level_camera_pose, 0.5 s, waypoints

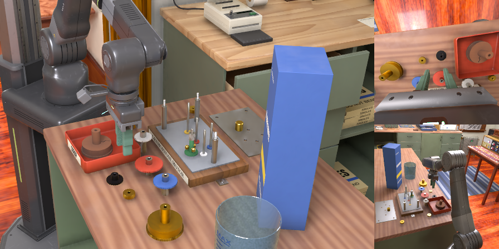R -123 739 1104, 0 100 0, -41 0 91, 34. Base. Camera 850, 2 52 85, 100 -3 0
R469685526500600500459500591034 B500500500

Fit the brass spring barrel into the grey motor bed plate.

R494687488500600500459500591034
